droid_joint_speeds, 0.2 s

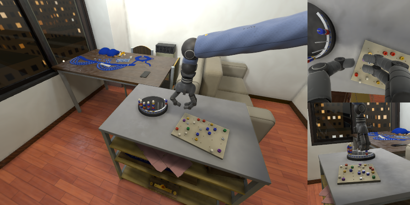R joints 114 27 -118 102 -69 16 -95, 779 -116 108, 2 0 -100, -21 -98 0, 18, tips 0 -21 158, 15 20 160, -15 20 160. Torso joints 555. Base. Camera 143 4 624, 78 7 -62, 9 -100 0

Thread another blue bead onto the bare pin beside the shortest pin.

[0.04, 0.41, 0.00, 0.47, -0.04, -0.17, 0.28, 0.88, 0.000, 0.000, 0.000, 0.000, 0.000, 0.000, 0.000, 0.000, 0.000, 0.000, 0.000, 0.000, 0.00]
